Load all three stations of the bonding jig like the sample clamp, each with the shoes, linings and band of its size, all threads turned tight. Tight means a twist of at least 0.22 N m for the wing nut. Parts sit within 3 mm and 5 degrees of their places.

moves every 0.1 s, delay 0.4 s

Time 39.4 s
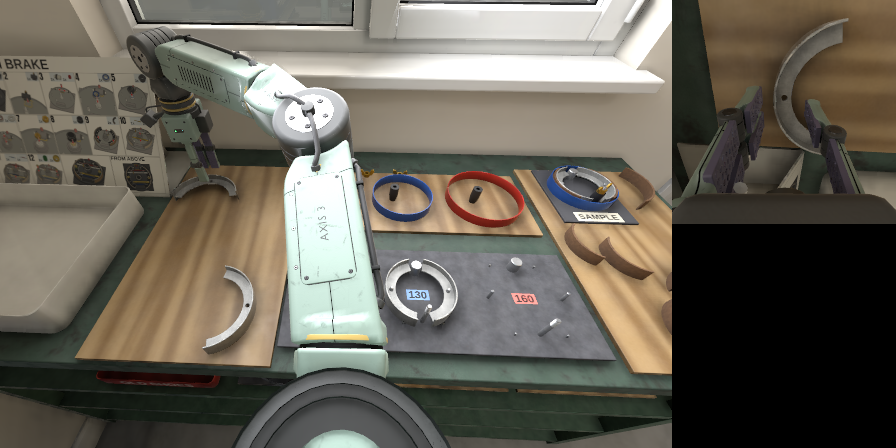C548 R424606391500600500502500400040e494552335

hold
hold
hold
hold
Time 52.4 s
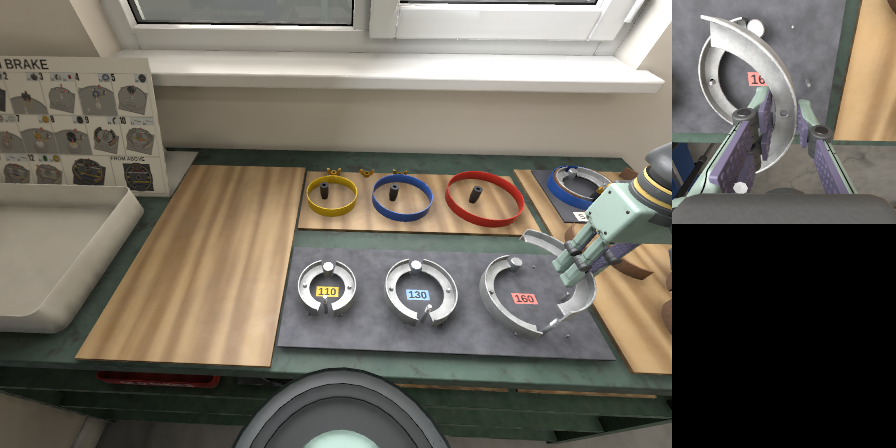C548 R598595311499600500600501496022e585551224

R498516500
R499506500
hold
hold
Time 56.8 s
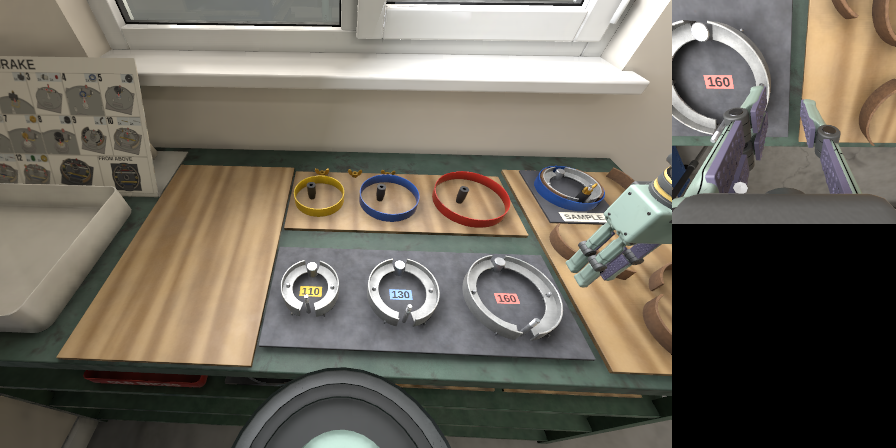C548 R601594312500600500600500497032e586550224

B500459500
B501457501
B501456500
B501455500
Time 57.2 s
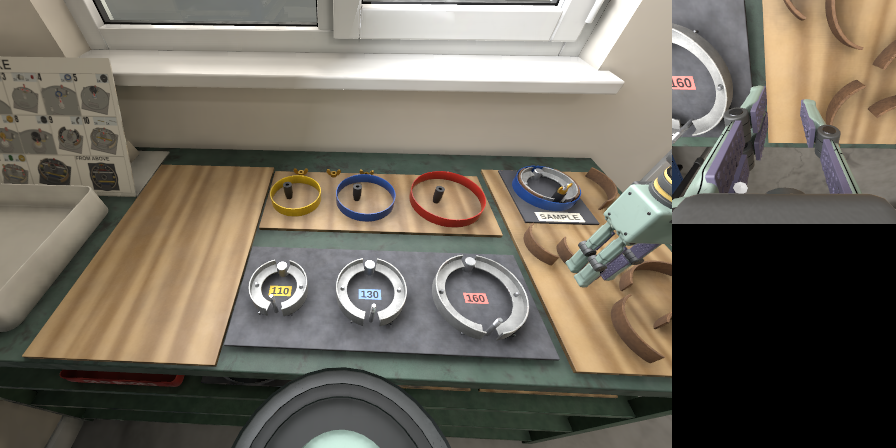C548 R601594312500600500600500496032e587550224

B500455500
B500455501
B500457501
B501458500
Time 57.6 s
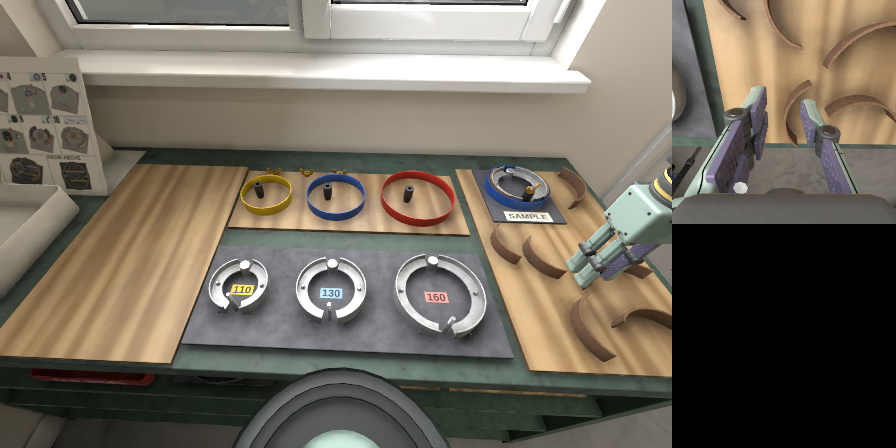C548 R601594312500600500600500496032e587550224

B501460500
B501463500
B500466501
B500469500
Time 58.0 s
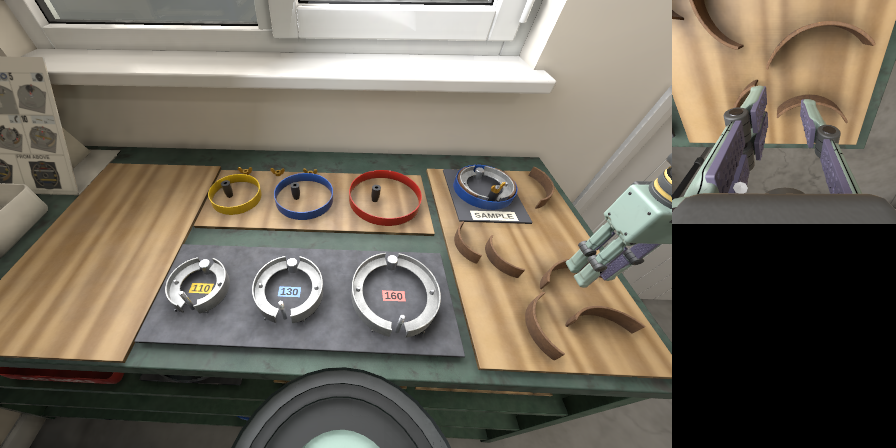C548 R601594312500600500600500496032e585550224

B500472500
B500476500
B500480501
B501485500
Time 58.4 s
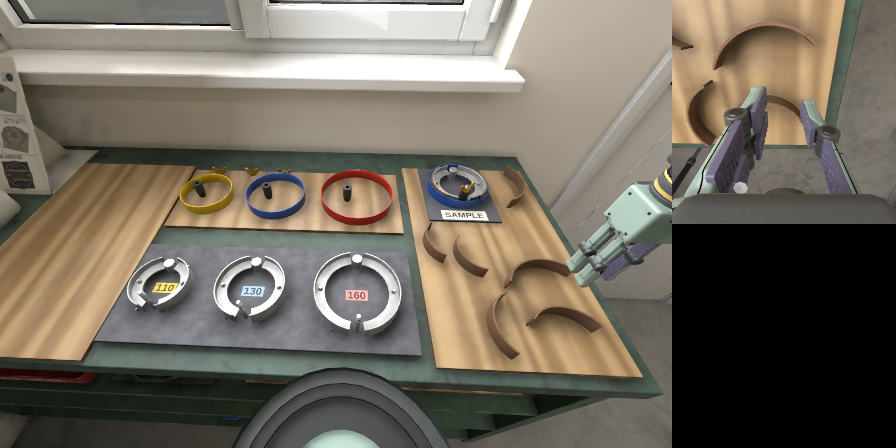C548 R601594312500600500600500496032e586550224

B501489500
B500494500
hold
hold
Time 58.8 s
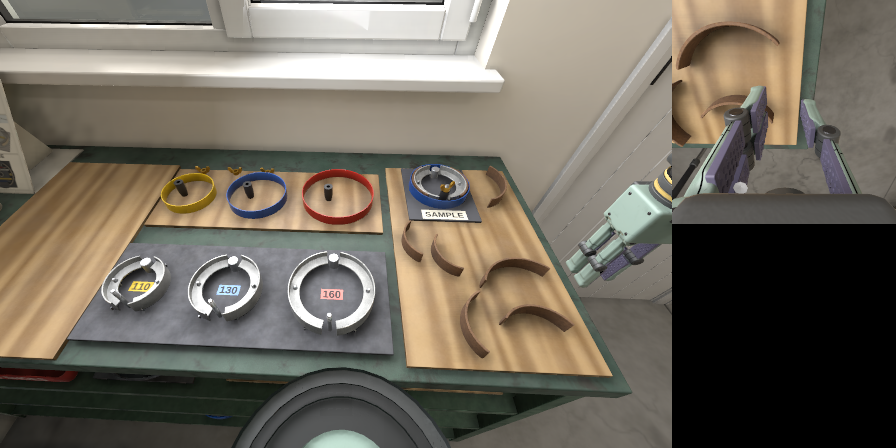C548 R601594312500600500600500496032e585550225

hold
hold
hold
hold
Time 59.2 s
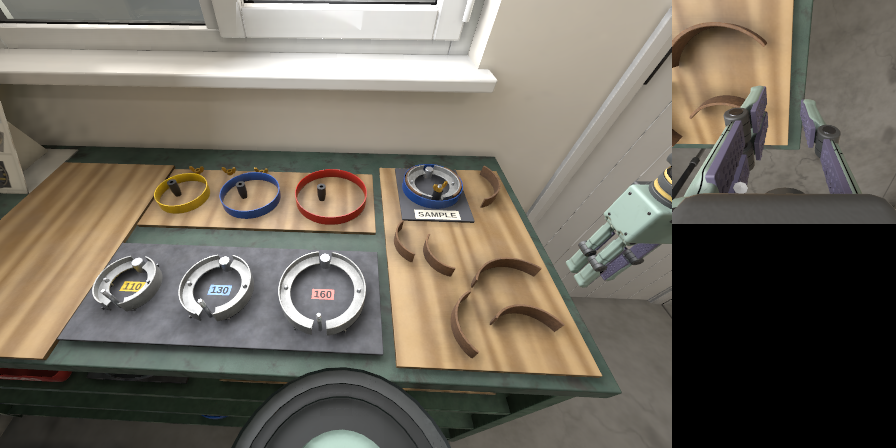C548 R601594312500600500600500496032e584550225

R485501506500497500490
R469501512500494500500
R454501519500491500500e502496513
R445501523500489500500e502493519
R441502523500488500500e503493525
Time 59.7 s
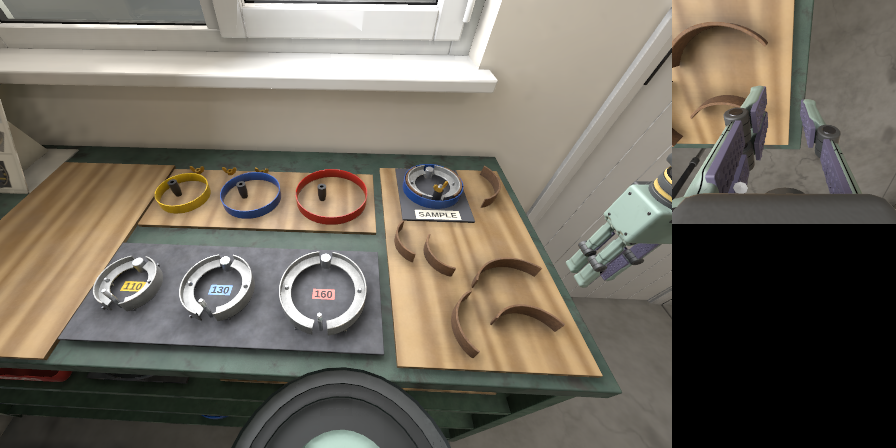C548 R601594312500600500600500496032e585550224

R439502524500488500500e503494530
R439502524500488501500e502493535
R441504523500488501500e501494537
R450509520500490501500e501497535
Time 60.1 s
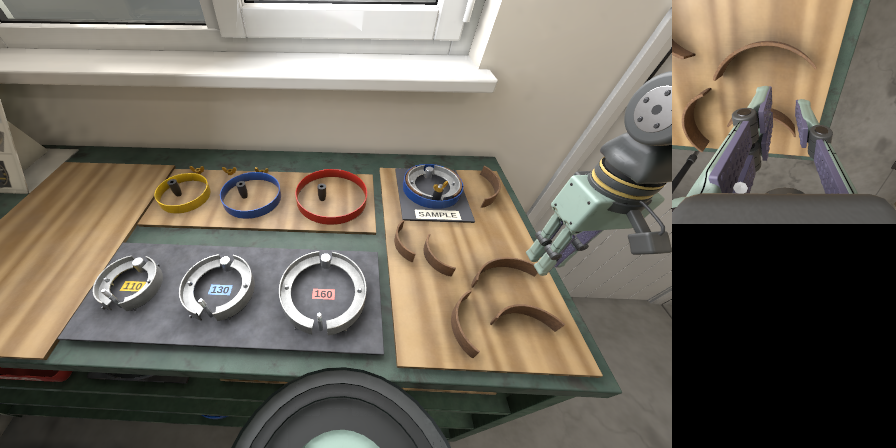C548 R580595320501600500599499511022e586548232

R462516516500492501500e501502529
R477523509
R490526504501498501500
R498516501
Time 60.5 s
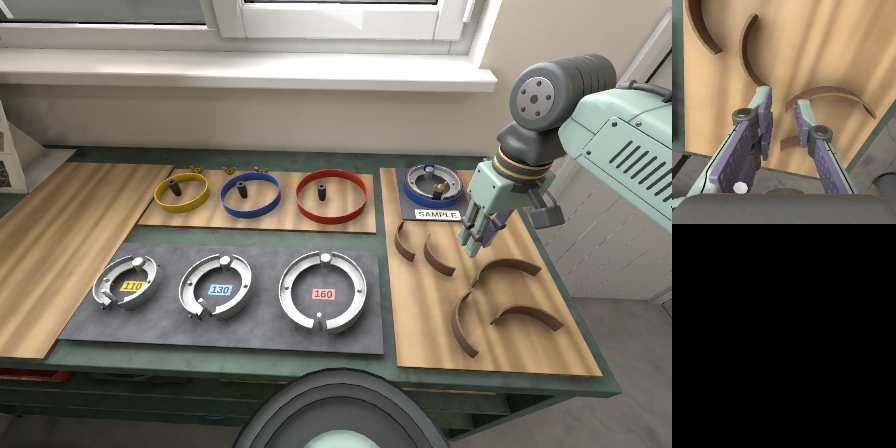C548 R558596329501600500596499526022e586546244

R500506500
R500500500500500500500
R500500500
R501501500
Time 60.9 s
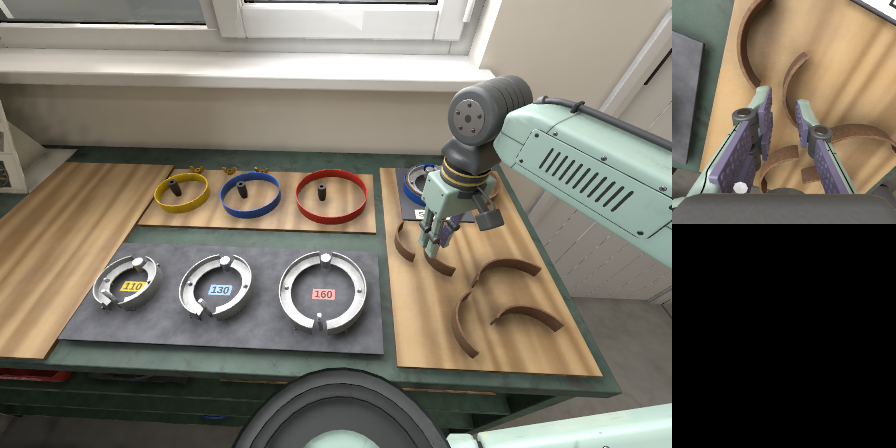C548 R547604333500600500594500533022e587548253

R502506500
R502512499
R501514499
R500512500500500500478
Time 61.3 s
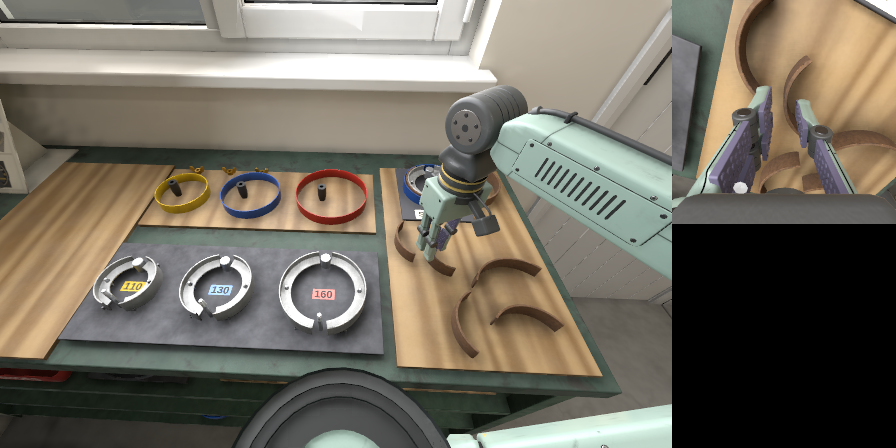C548 R547606333500600500594500534022e587549253

R500507500e500500500
hold
hold
hold
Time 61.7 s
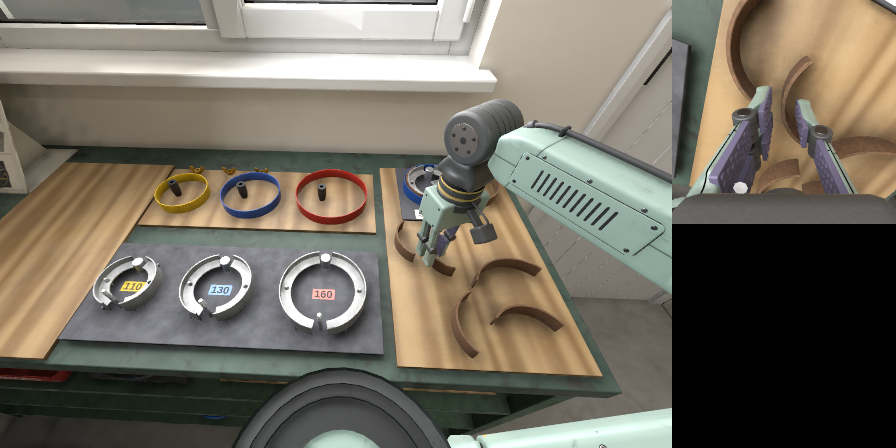C548 R547611333500600500594500534022e588552253

hold
hold
hold
R500498500
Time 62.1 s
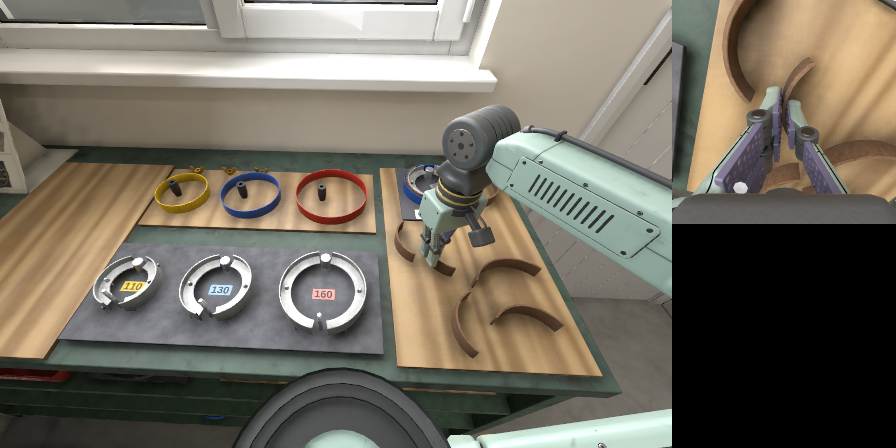C548 R547612333500600500594500534004e588552252

R500489500
R500477500
R498462500500498500500e494483500
R491453499500495500500e492478503
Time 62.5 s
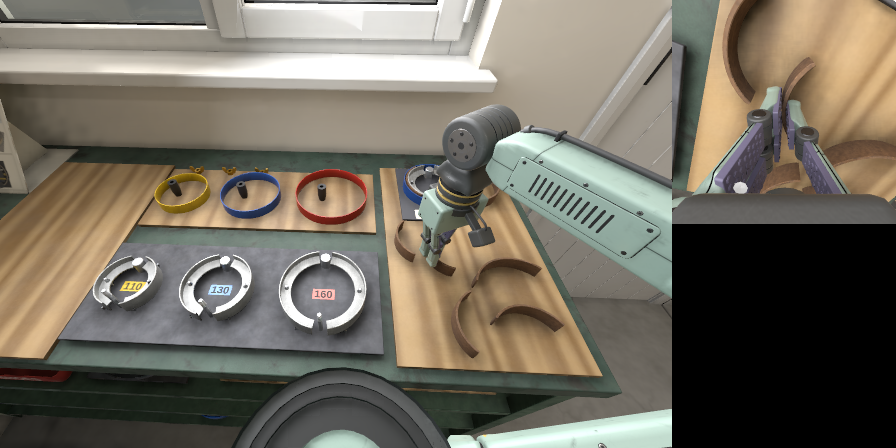C548 R547612333500600500594500534004e588551252

R475460497500484500500e493483511
R458476495499472500500e495492521
R444491493499464500500e496499531
R437498493500459500500e495503539
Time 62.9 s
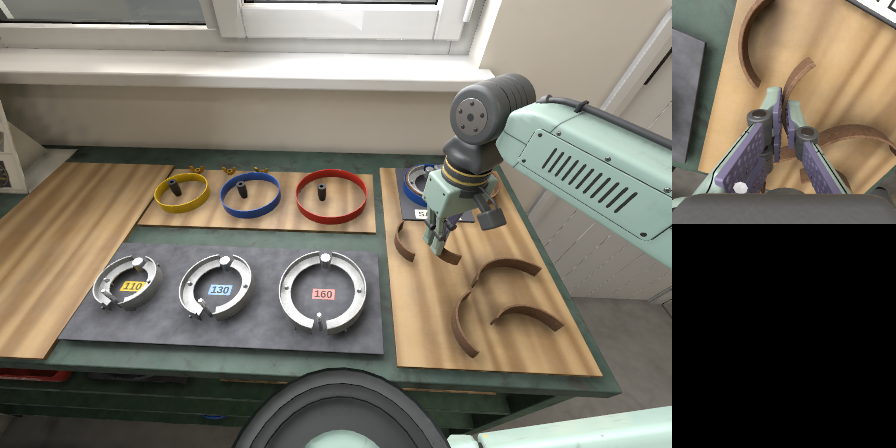C548 R546597333500600501593500537004e586545252

R434500492500457500500e491503546
R434501492499457501500e487503551
R436501492499458501500e482502554
R435501492500458501500e475501556
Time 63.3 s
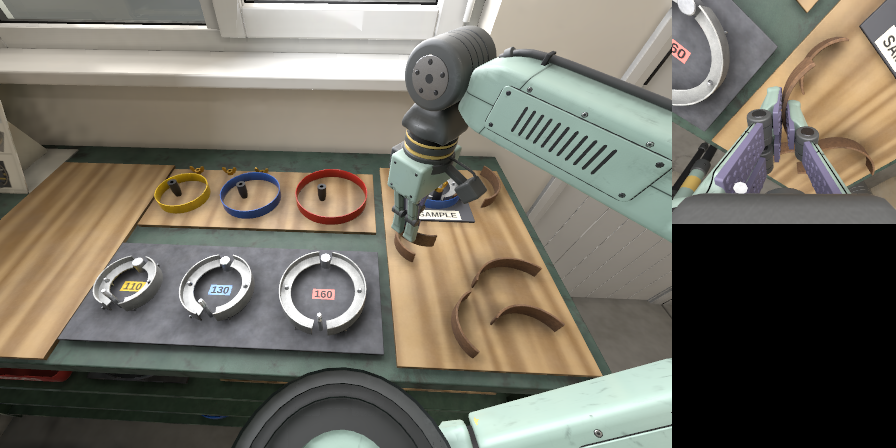C548 R524591330501600500565499576004e584543264

R435500492500458501500e468500557
R435500492500458501500e461501558
R435500492500458501500e455501556
R434501492500458501500e448502554
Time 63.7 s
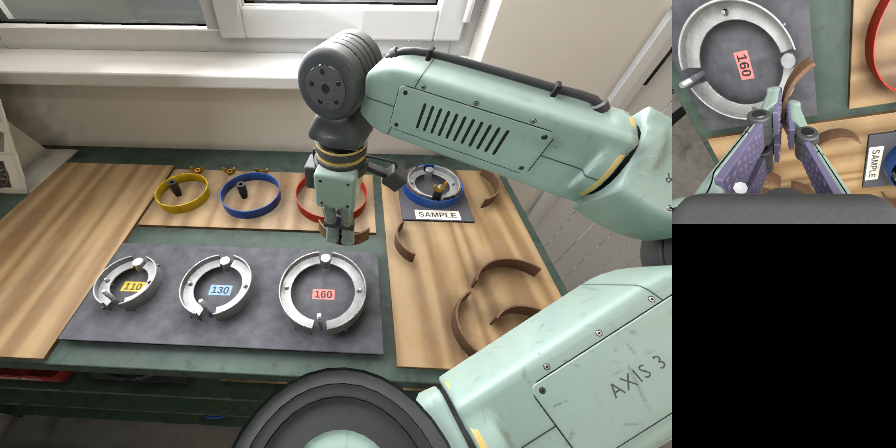C548 R496591327501600500507500600004e576543287

R434501492500457501500e443504550
R435501492499457501500e439505544
R435500493500458501500e436505537
R434501493500458501500e433506532
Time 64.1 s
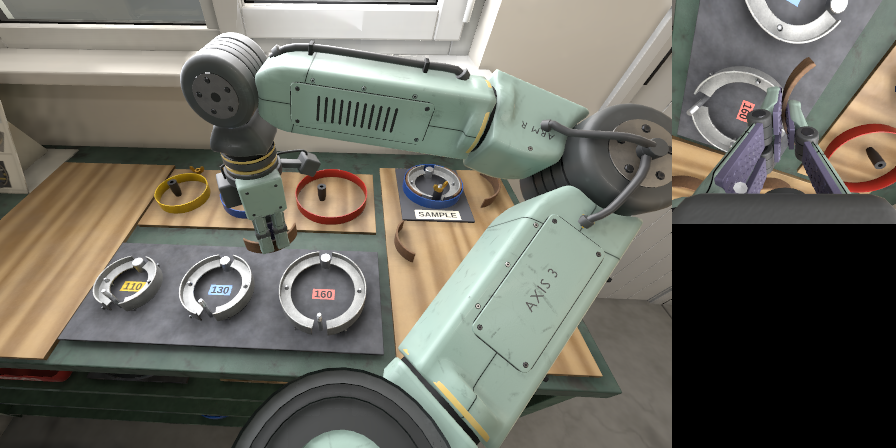C548 R468591324501600500447500585004e556543311

R441506493500462501500e439509524
R449513494500468501500e448512518
R467523497500480501500e468516512
R483531499500490501500e486517508
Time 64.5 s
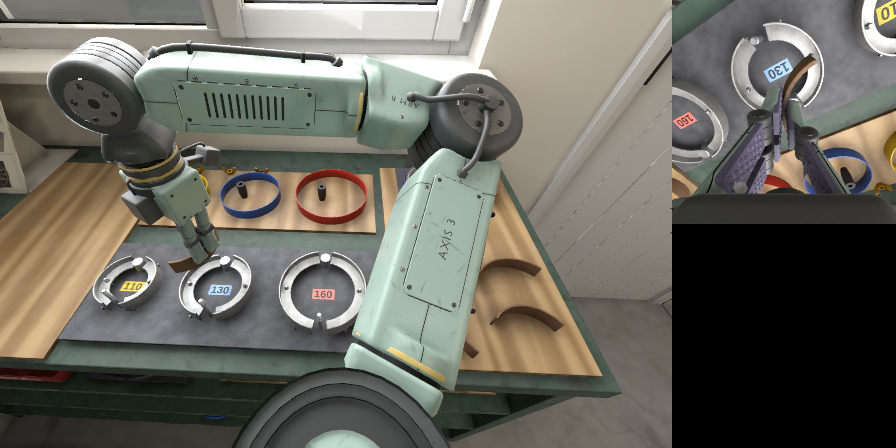C548 R444591320501600500411501545004e536544325

R494534501e497516505
R498530501
R499517501
R500506500
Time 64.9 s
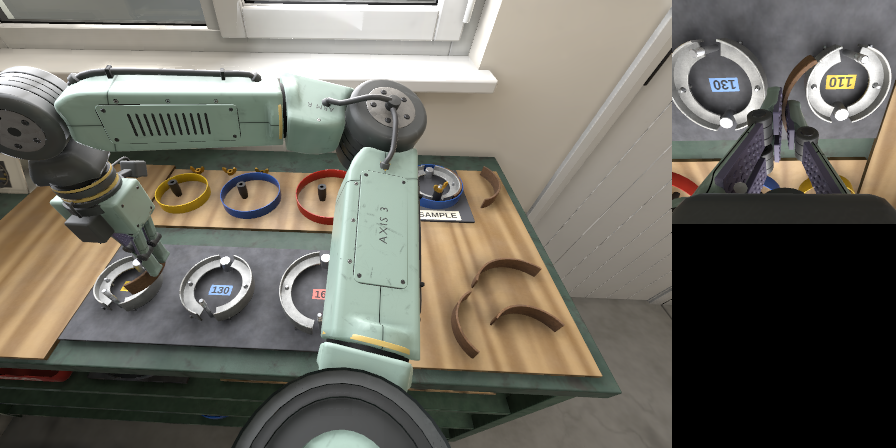C548 R426600318501600500400501506004e513551334

hold
hold
hold
R500500501500499500500
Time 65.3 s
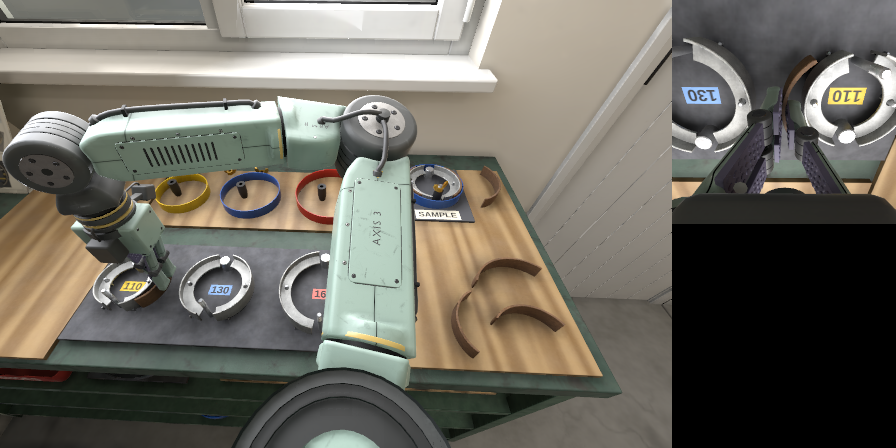C548 R425608318500600500400500505004e513554335

R500501501500497500500
R500503501500497500500
R499503501501497500500
R499504501
R500504500
R500505500
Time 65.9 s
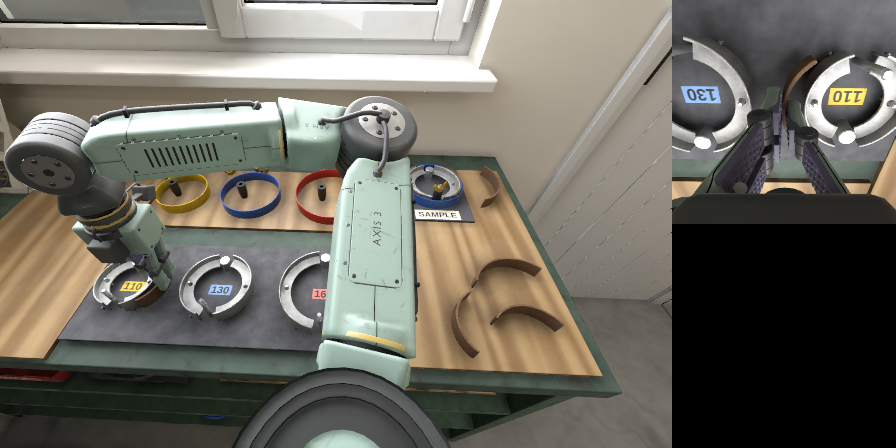C548 R425608319500600500400500503004e513555335

R500504500
R500503500
hold
R500500500
